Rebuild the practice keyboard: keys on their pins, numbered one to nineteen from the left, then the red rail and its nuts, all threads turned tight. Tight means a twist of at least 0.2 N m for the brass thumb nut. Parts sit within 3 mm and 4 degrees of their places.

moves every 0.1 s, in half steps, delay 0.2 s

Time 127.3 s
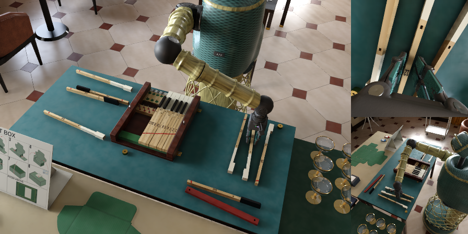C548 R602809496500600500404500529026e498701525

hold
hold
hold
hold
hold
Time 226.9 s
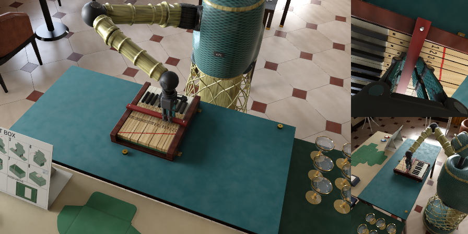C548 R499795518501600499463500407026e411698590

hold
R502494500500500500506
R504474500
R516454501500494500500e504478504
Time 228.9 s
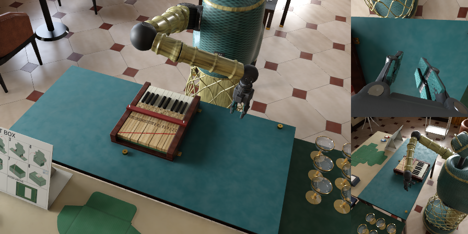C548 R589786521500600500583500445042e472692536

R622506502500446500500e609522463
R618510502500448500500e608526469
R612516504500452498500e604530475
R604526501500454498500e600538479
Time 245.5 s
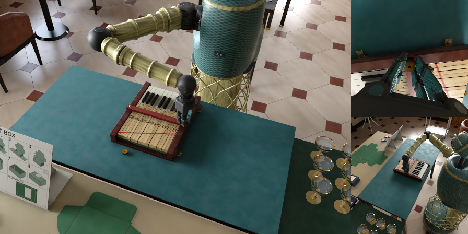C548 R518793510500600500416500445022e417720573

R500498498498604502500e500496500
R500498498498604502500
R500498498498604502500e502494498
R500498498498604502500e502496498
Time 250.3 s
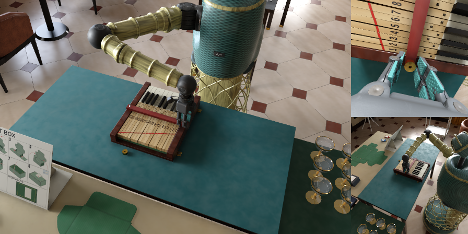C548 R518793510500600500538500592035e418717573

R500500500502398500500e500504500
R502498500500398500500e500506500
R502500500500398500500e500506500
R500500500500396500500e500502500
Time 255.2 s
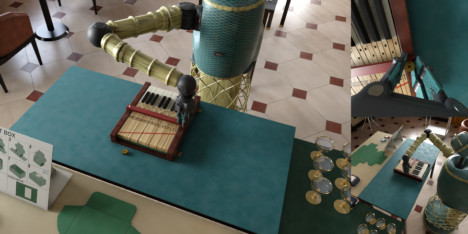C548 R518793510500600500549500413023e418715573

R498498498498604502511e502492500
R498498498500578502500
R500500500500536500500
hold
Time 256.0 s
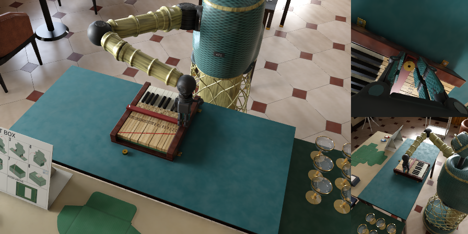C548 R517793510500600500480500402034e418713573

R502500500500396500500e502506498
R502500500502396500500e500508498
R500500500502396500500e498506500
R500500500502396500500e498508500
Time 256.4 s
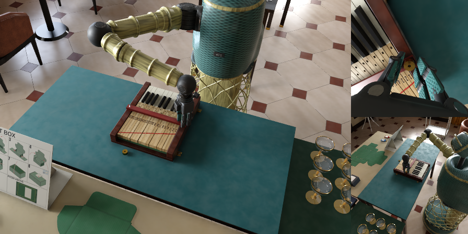C548 R518792510500600500548500412034e418714573

R502500500502396500500
R502500500500398498500e500504500
R502498500500398498500e498508502
R500500502502396500500e498508500
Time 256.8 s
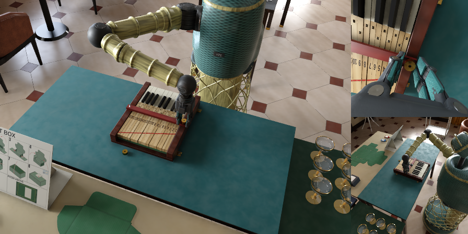C548 R518792510500600500598500481034e418716573

R500500500502398500500
R500500498500398500500e500504500
R502500500500398500500e498512500
R500500502502398500500
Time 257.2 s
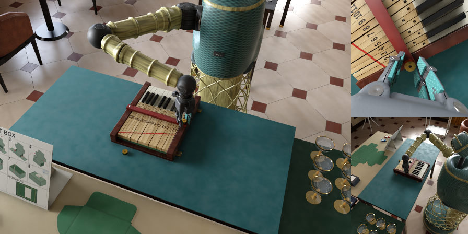C548 R518793510500600500583500556034e418717573

R500500500502396500500e500500500
R502500500500396498500e500506502
R502498500500398498500e498508502
R500498500502398500500e500504498
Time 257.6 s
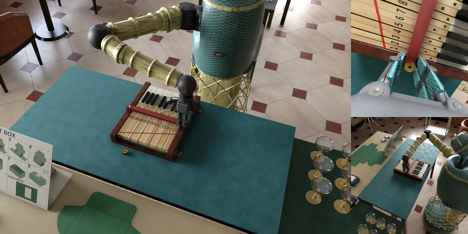C548 R518793510500600500519500598034e417718573

R500500500502398500500e500506498
R502500500500398500500
R500500500500396500500e500502500
R500500500502396500500e498510500
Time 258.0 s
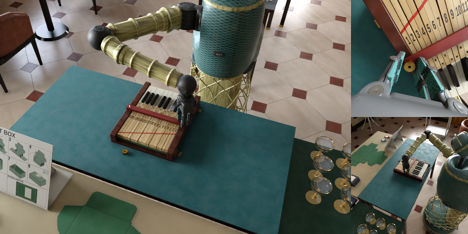C548 R517792510500600500445500583034e417718573

R500500500502396498500
R502500500500398498500e500500502
R502500500500396500500e500506500
R500498500500398500500e500506500
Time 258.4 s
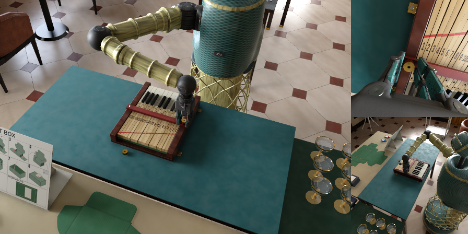C548 R517793510500600500405500530034e417719573

R500500500502398500500e498506500
R502500500502396500500
R502500500502410500500e500500500
R500500500500448500500
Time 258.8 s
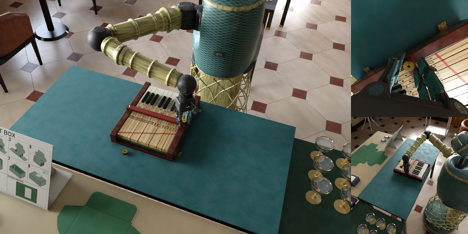C548 R517793510500600500416500446034e417720573

R500500500500484498500
hold
R502500500500500500481
hold
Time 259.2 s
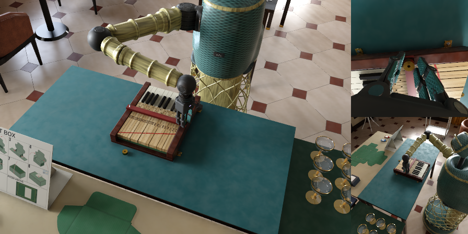C548 R517793510501600500431500428034e417720574

hold
hold
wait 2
R498498498500544502500e498502500
R498498498500588502500
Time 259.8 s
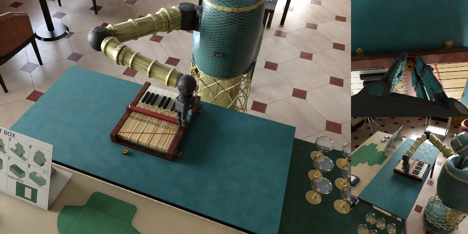C548 R518793510500600500431500428023e417720573

R500498498498604502500e500492500
R500498498498604502500e500498500
R500498498498604502504e500496500
R500498498498604502500e500494500
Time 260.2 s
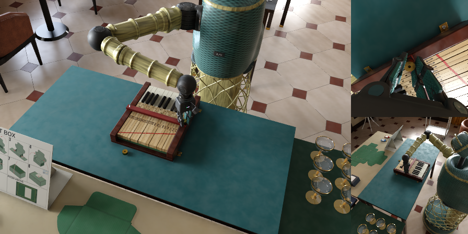C548 R518793510500600500404500471022e417720573

R500498498498604502500e500496500
R500498498498604502500
R500498498498604502500e502494498
R500498498500602502500e500502498
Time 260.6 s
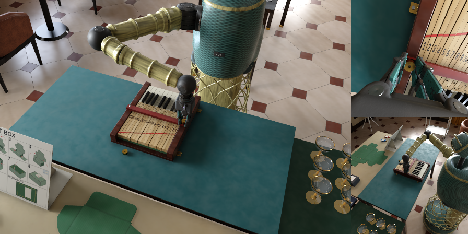C548 R518793510501600500412500547023e417720573

R498498498500604502500
R500498498498604502500e500494500
R500498498498604502500
R500498498498604502500e500496500
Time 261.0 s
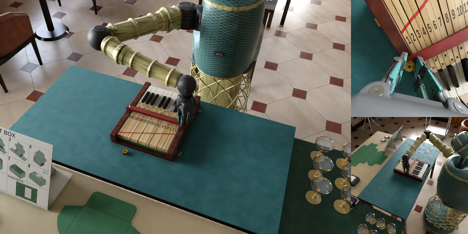C548 R518793510501600500479500598023e417718573

R500498498498604502500
R498498498498602502500e500498500
R498498498498604502500
R498498498498606502500e502492500
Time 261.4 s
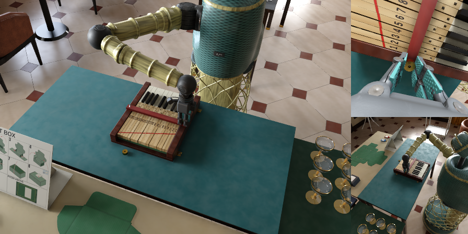C548 R518793510500600500546500589023e418717573

R500498498498604502500e500498500
R500498498498604502500
R498498498498602502500e500494500
R498498498498604502500
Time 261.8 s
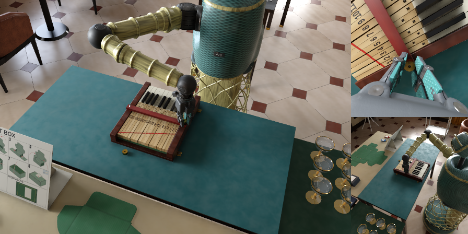C548 R518793510500600500595500530023e418717573

R498498498498604502500e500492502
R498498498498604502500e500494502
R498498498498606502500e500498500
R498498498498606502500
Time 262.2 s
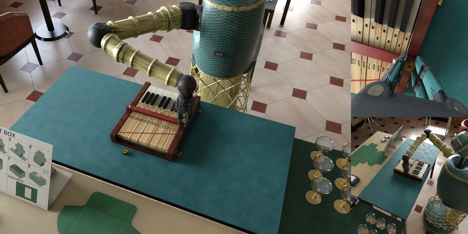C548 R518793510500600500585500447023e418715573

R498498498498604502500e502490500
R498498498498604502500e502494500
R498498498498604502511e500498500
R498498498500576500500
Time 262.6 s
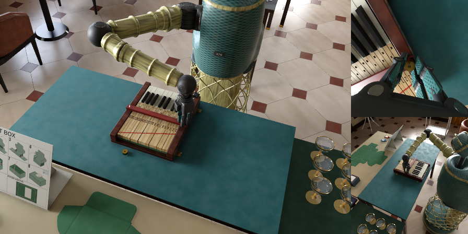C548 R518793510500600500522500402023e418714573

R498498498500534500500
hold
hold
R502500502500472500500
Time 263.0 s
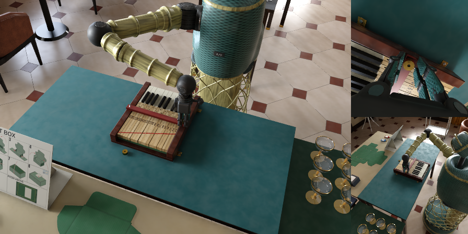C548 R517792510500600500478500403034e418714573

R502500502500430500500e500504500
R500500500500406500500e500506500
R500500500500400500500e500506500
R500500500502398500500e498508500
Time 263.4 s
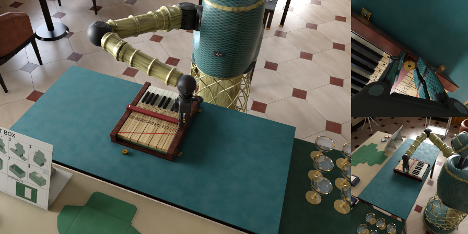C548 R518793510500600500512500401034e418714573

R502500500502396500500
R502500500502396498500e498508500
R502498500502398498500
R500500500500396500500e500506500
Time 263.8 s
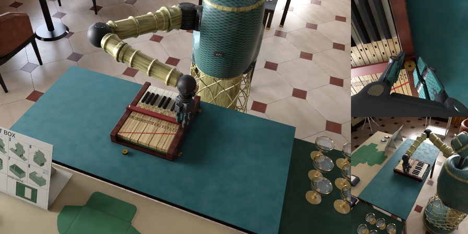C548 R517793510500600500578500437034e418715573

R500500500500396500500e500508500
R502500500502398500500e500508498
R500498500502396500500
R500500500500396500500e500504500
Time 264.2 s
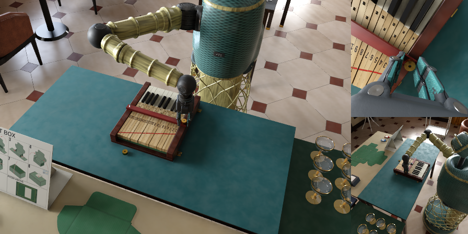C548 R517793510500600500599500510034e418717573

R502500500500398498500e498508502
R500500500502396498500e500506500
R500498500502396500500e498508500
R502500500500396500500
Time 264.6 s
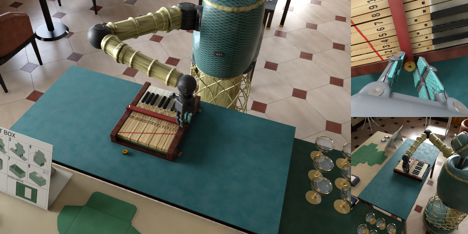C548 R517793510500600500564500577034e417717573

R502500500500396500500e500500500
R500500500500398500500e500506500
R500500500502398500500e498508500
R500500500502398500500
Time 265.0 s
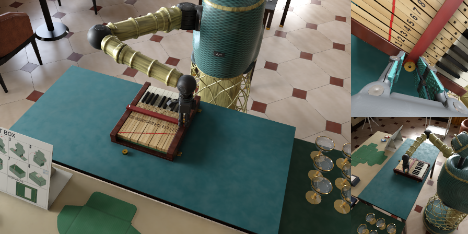C548 R518792510500600500490500599034e417718573

R502500500500396498500e502500500
R502498500500396498500e498510502
R500500500502398500500
R500500500502398500500e498504500
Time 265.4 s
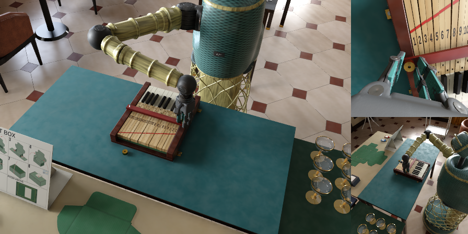C548 R518793510500600500430500571034e417718573

R502500500500396500500
R502498500500396498500e500504502
R502498500502396498500e500506500
R500500500502396500500e496508502
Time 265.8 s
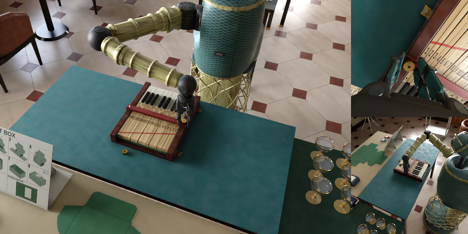C548 R517793510500600500400500491034e417719573

R500500500500410500500
R502502502500448500500
hold
hold
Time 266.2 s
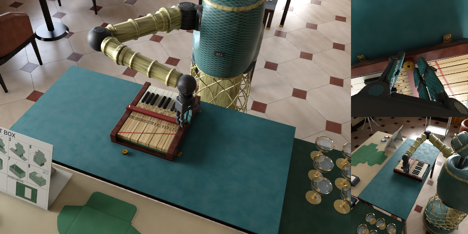C548 R517793510500600500426500433034e417720573

R500500500500500500481
hold
hold
hold
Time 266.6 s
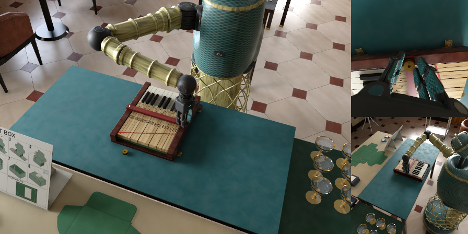C548 R518793510500600500431500428023e417720573

hold
hold
R500498498500542500500e500504500
R500498498500586500500e500502500
R500498498498602502500e500496500
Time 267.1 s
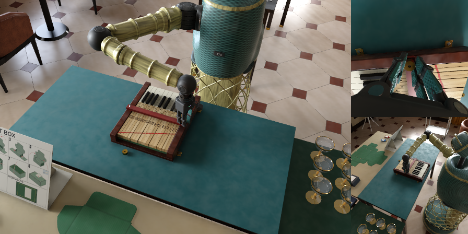C548 R518793510500600500423500436023e417720573

R500498498498600502500e500496500
R500498498498602502500
R500498498498602502500e500494500
R498498498498600502500e500500500
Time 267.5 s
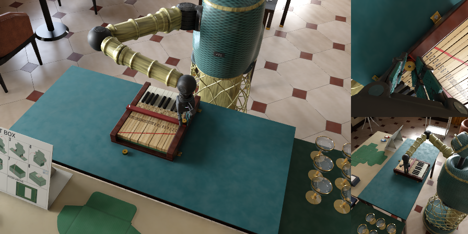C548 R518793510500600500400500498023e417720573

R498498498498600502500e500498500
R498498498498600502500
R500498498498602502500e502496498
R500498498500600502500
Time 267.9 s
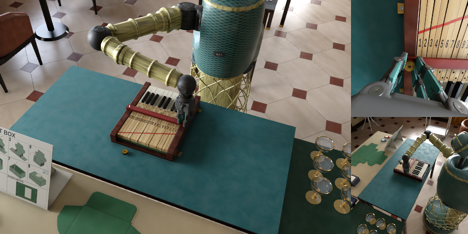C548 R518793510501600500426500567023e417719573

R500498498500602502500e502494498
R500498498500602502500e502496498
R498498498500600502500e502498498
R498498498498602502500e500494500
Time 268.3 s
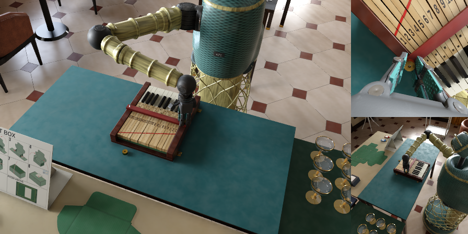C548 R518793510501600500502500600023e417718573

R498498498498602502500e504492498
R500498498500600502500e502494498
R500498498500602502500e502494498
R500498498498600502500e500494500
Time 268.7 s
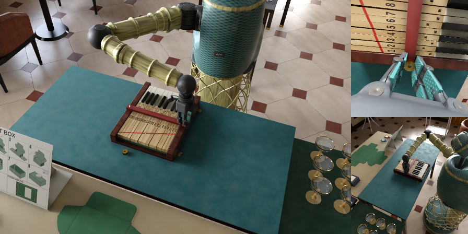C548 R518793510501600500563499578023e417718573

R500498498498600502500e500496500
R498498498498602502500
R498498498498600502500e502492500
R498498498498600502500e502496500
